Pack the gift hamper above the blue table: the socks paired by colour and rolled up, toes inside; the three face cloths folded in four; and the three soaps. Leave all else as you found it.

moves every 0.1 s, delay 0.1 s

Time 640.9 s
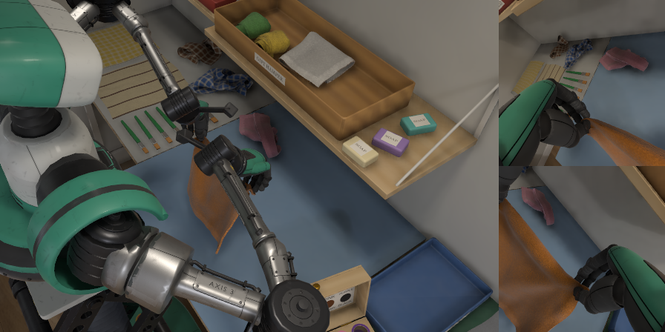C549 R501709418500600500562500579002t515542623i521558625m504559626r487553622l472555610e518667319 L474709458501600500493500400000t516457622i520442625m504442625r488446622l473444609e421636495

hold
hold
hold
hold
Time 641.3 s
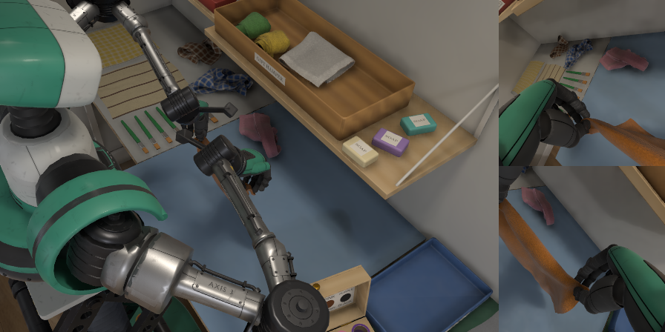C549 R501709418500600500562500579002t515542623i521558625m504559626r487553622l472555610e518667319 L474709458501600500493500400000t516457622i520442625m504442625r488446622l473444609e421636495

hold
hold
hold
hold
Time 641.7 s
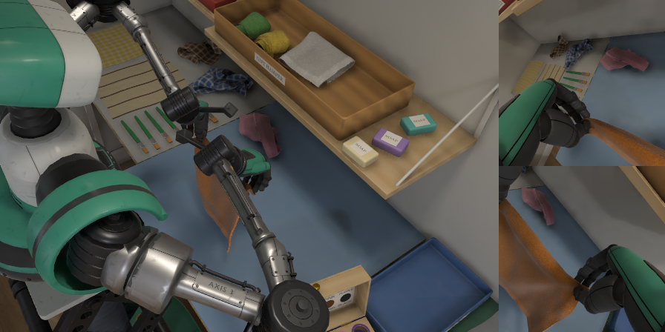C549 R501709418500600500562500579002t515542623i521558625m504559626r487553622l472555610e518667319 L474709458501600500493500400000t516457622i520442625m504442625r488446622l473444609e421636495

hold
hold
hold
hold
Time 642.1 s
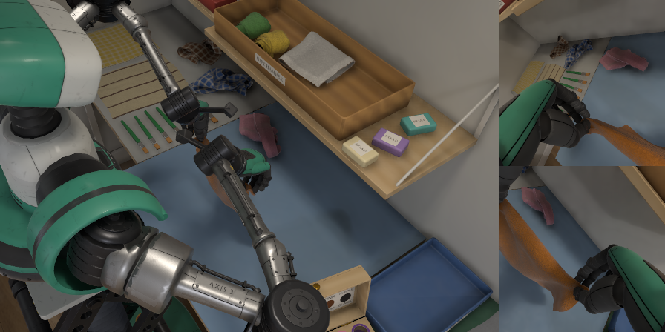C549 R501709418500600500562500579002t515542623i521558625m504559626r487553622l472555610e518667319 L474709458501600500493500400000t516457622i520442625m504442625r488446622l473444609e421636495

hold
hold
hold
hold
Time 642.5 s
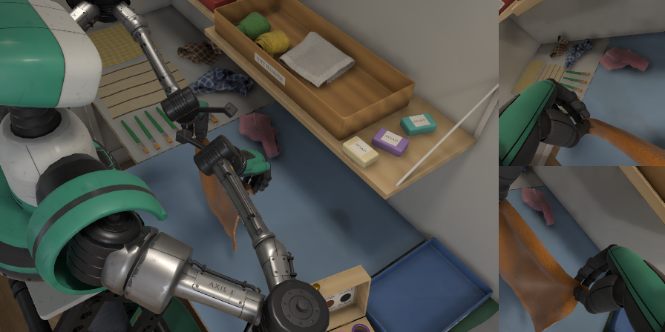C549 R501709418500600500562500579002t515542623i521558625m504559626r487553622l472555610e518667319 L474709458501600500493500400000t516457622i520442625m504442625r488446622l473444609e421636495

hold
hold
hold
hold
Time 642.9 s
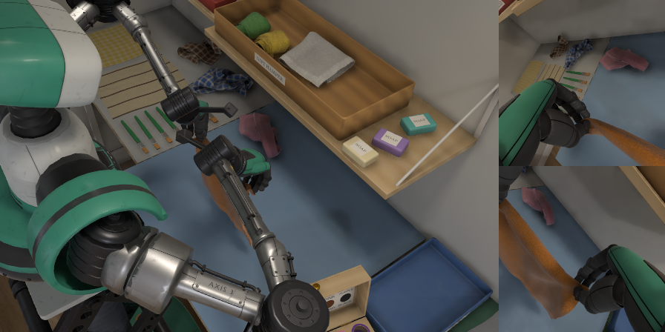C549 R501709418500600500562500579002t515542623i521558625m504559626r487553622l472555610e518667319 L474709458501600500493500400000t516457622i520442625m504442625r488446622l473444609e421636495

hold
hold
hold
hold
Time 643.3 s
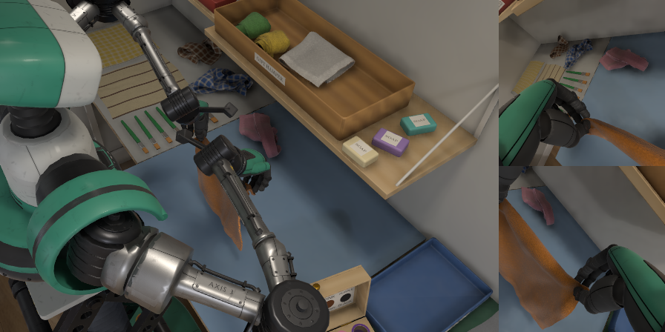C549 R501709418500600500562500579002t515542623i521558625m504559626r487553622l472555610e518667319 L474709458501600500493500400000t516457622i520442625m504442625r488446622l473444609e421636495

hold
hold
hold
hold
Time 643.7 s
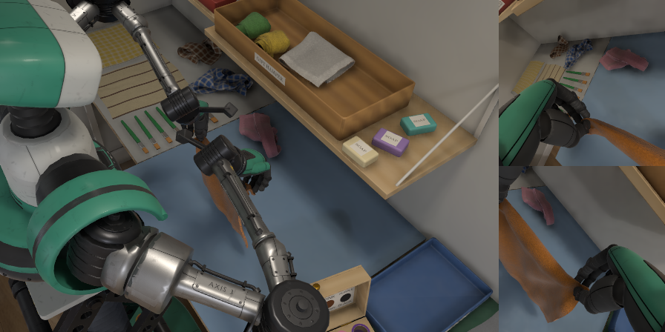C549 R501709418500600500562500579002t515542623i521558625m504559626r487553622l472555610e518667319 L474709458501600500493500400000t516457622i520442625m504442625r488446622l473444609e421636495

hold
hold
hold
hold
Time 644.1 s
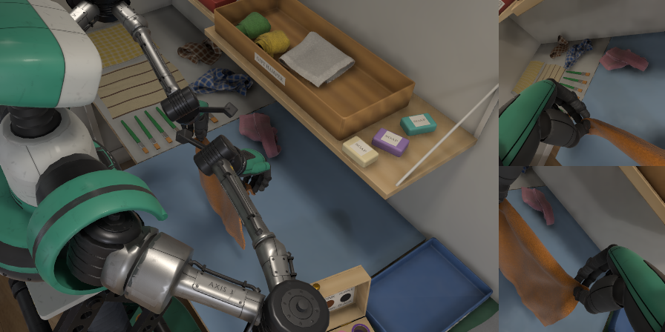C549 R501709418500600500562500579002t515542623i521558625m504559626r487553622l472555610e518667319 L474709458501600500493500400000t516457622i520442625m504442625r488446622l473444609e421636495

hold
hold
hold
hold
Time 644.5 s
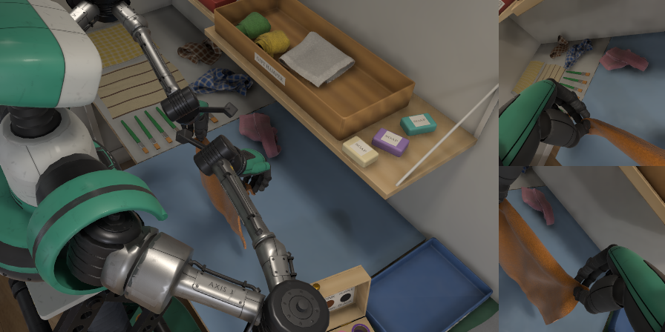C549 R501709418500600500562500579002t515542623i521558625m504559626r487553622l472555610e518667319 L474709458501600500493500400000t516457622i520442625m504442625r488446622l473444609e421636495

hold
hold
hold
hold
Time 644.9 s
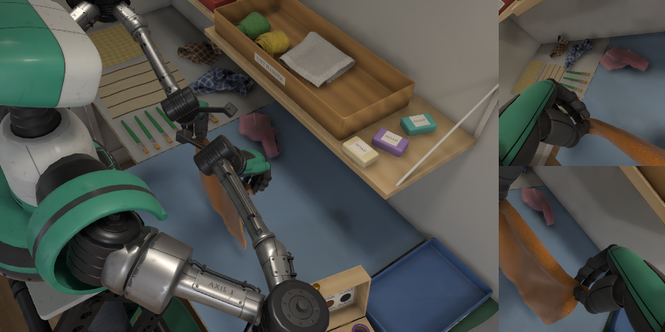C549 R501709418500600500562500579002t515542623i521558625m504559626r487553622l472555610e518667319 L474709458501600500493500400000t516457622i520442625m504442625r488446622l473444609e421636495

hold
hold
hold
hold
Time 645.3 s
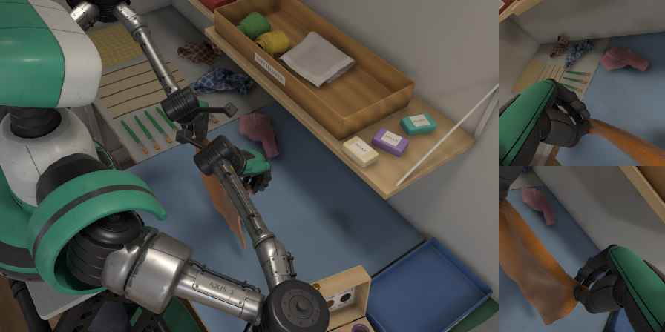C549 R501709418500600500562500579002t515542623i521558625m504559626r487553622l472555610e518667319 L474709458501600500493500400000t516457622i520442625m504442625r488446622l473444609e421636495

hold
hold
hold
hold
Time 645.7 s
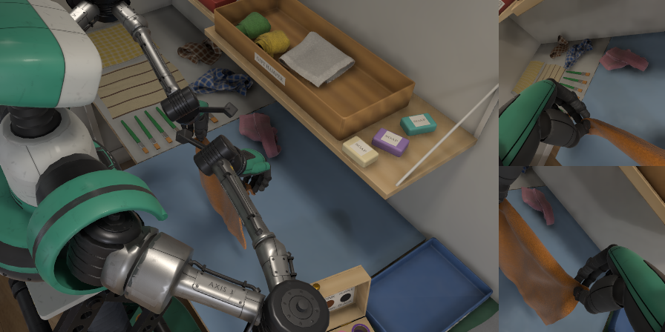C549 R501709418500600500562500579002t515542623i521558625m504559626r487553622l472555610e518667319 L474709458501600500493500400000t516457622i520442625m504442625r488446622l473444609e421636495

hold
hold
hold
hold
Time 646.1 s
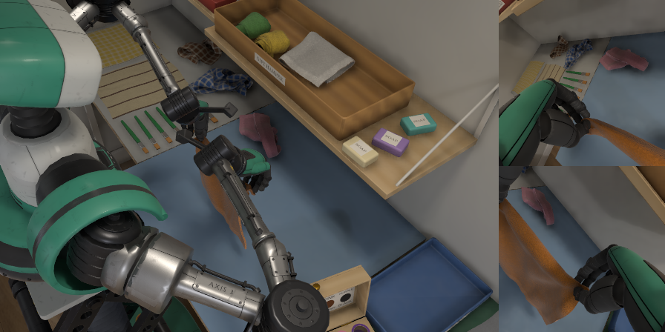C549 R501709418500600500562500579002t515542623i521558625m504559626r487553622l472555610e518667319 L474709458501600500493500400000t516457622i520442625m504442625r488446622l473444609e421636495

hold
hold
hold
hold
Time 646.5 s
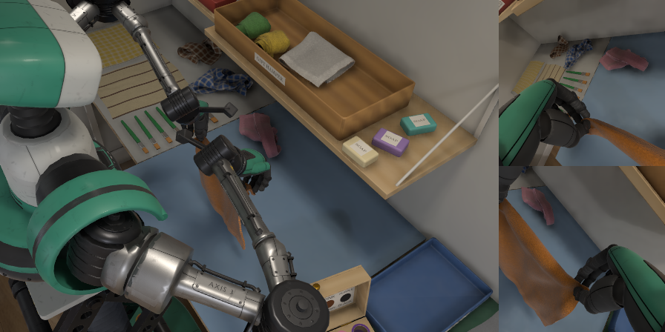C549 R501709418500600500562500579002t515542623i521558625m504559626r487553622l472555610e518667319 L474709458501600500493500400000t516457622i520442625m504442625r488446622l473444609e421636495

hold
hold
hold
R500505500 L499504500
R500510500 L499510500500501500500
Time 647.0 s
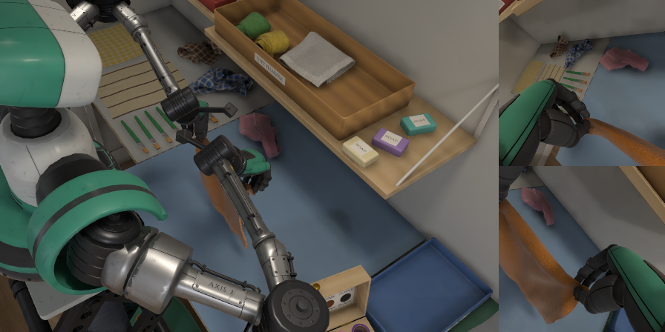C549 R501709418500600500562500579002t515542623i521558625m504559626r487553622l472555610e517668319 L474709458501600500493500400000t516457622i520442625m504442625r488446622l473444609e421636495

R500515500 L500515500
R501518500 L501518501500502501500
R502519501500500501500 L501518501500503501500
R503517502 L502517502499504501500
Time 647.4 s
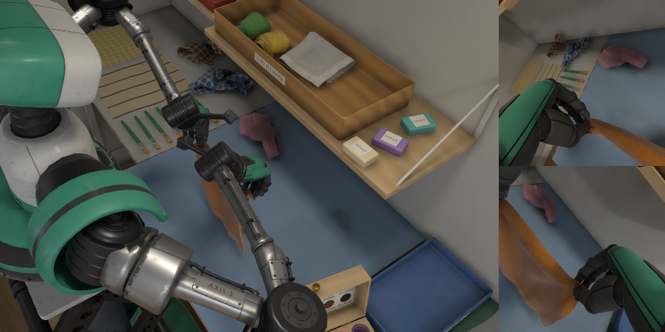C549 R501716418500600500561500579002t515542623i521558625m504559626r487553622l472555610e516671318 L474716458500600500491500400000t516457622i520442625m504442625r488446622l473444609e423639495

R507514505500500501500 L507514505499505501500
R511512507499500502500 L512513508499507501500
R514512509499500502500 L514512510498509502500
R515512510499499502500 L515512510498510502500e497500502
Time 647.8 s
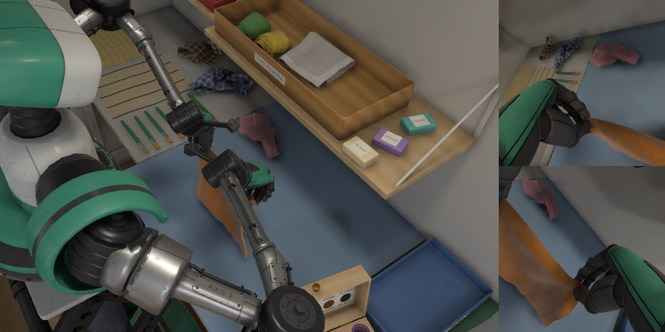C549 R503721420498600499561502579002t515542623i521558625m504559626r487553622l472555610e516672319 L476721460498600499484499401000t516457622i520442625m504442625r488446622l473444609e423641495

R515512510499498502500 L514512510498510501500e499500500
R514512509499498502500e501501507 L513512509499511501500
R513513508e501501507 L512513509499512501500
R513511508499499501500 L513511509498512501500
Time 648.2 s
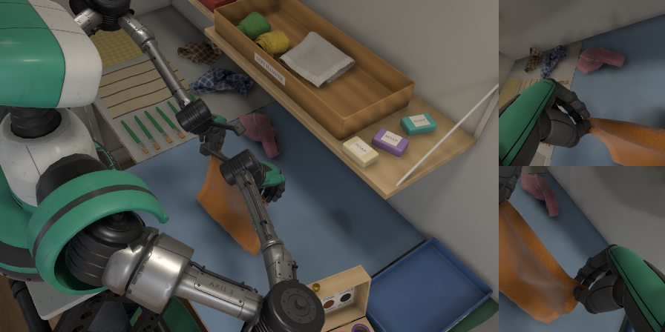C549 R510727424495600497559506580002t515542623i521558625m504559626r487553622l472555610e517673322 L483727464495600497467495406000t516457622i520442625m504442625r488446622l473444609e422642496

R512513508 L512513508498512500500
R512513508 L512513508499511499500
R512514508 L511514508499511499500
R512514507 L511514509499512499500
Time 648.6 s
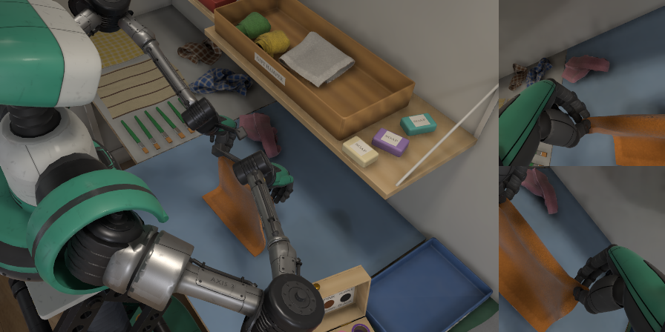C549 R515733428494600495559507581002t515542623i521558625m504559626r487553622l472555610e517675326 L488733468494600496452494413000t516457622i520442625m504442625r488446622l473444609e421644497

R512514507 L511514508500512499500
R512514507 L511514508500511499500
R511514507 L511514508499511499500
R512514507 L511514508499512499500
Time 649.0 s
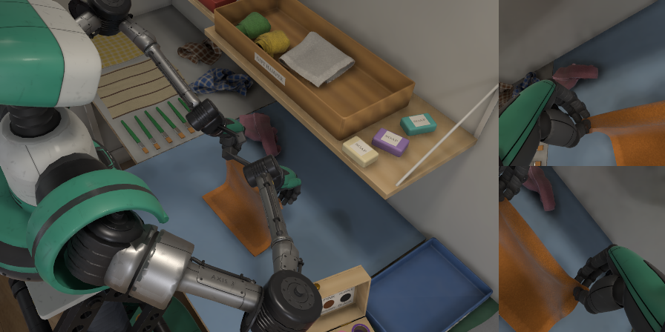C549 R520739431494600496559507581002t515542623i521558625m504559626r487553622l472555610e516677329 L493739471494600496438493422000t516457622i520442625m504442625r488446622l473444609e420647497

R512514508500501500500 L511514507499512499500
R511513508500502500500 L512513508499511499500
R511513507 L512514508499511499500e497514501
R512514507501502499500 L511514507499511499500e497514501
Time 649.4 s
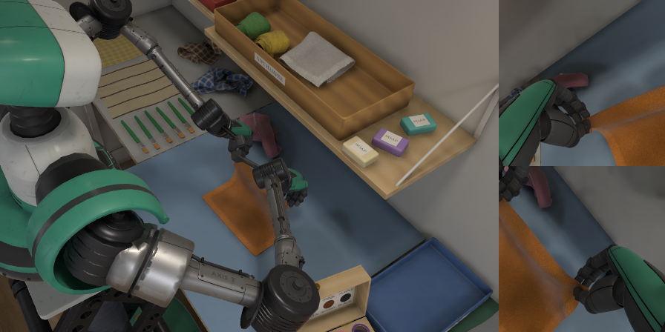C549 R525745434493600495560508580002t515542623i521558625m504559626r487553622l472555610e516679333 L498745475494600496426493433000t516457622i520442625m504443625r488446622l473444609e419650497

R512514508501503499500t502512495 L511514508499512499500
R511513507500503500500 L511513508500512499500
R510510506500502500500 L509511506500510499500
R508508504500502499500 L507507504500508499500
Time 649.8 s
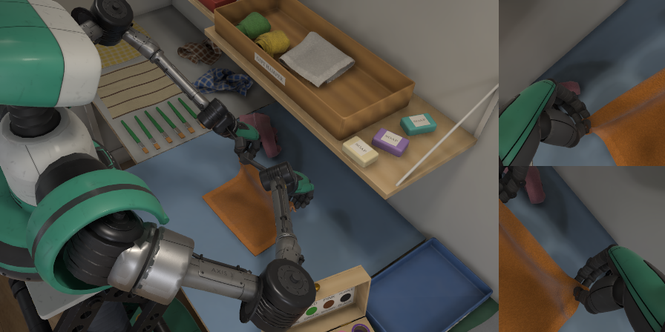C549 R529751437493600496562507578002t514542623i521558625m504559626r487553622l472555610e515681336 L502751478494600496416493446000t517457622i520442625m504443624r488446622l473444609e420653497

R504504502 L504503503
hold
Lm500502499
hold
